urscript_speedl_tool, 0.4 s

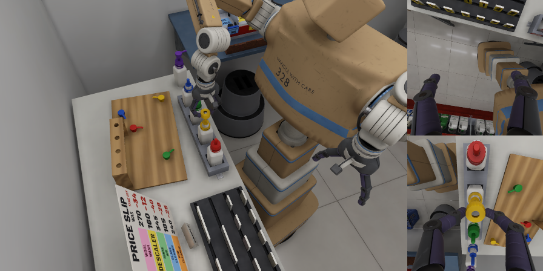R 8 821 663, 0 100 0, -94 0 -33, 29, tips 0 -22 146, 0 23 146. L 343 670 328, 0 100 0, -57 0 82, 126, tips 0 75 146, 0 -74 147. Base. Camera 1876, 0 83 56, 100 0 0

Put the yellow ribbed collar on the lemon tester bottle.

speedl(in_tool([0.000, -0.001, 0.087, -0.02, 0.00, 0.00]), a=5) # right
rq_move(226) # right
set_thumb([0.000, 0.000, 0.000]) # right
set_index([0.000, 0.000, 0.000]) # right
speedl(in_tool([0.000, 0.000, 0.000, 0.00, 0.00, 0.00]), a=5) # left
rq_move(0) # left
set_thumb([0.000, 0.000, 0.000]) # left
set_index([0.000, 0.000, 0.000]) # left
set_base([0.000, 0.000, 0.000])
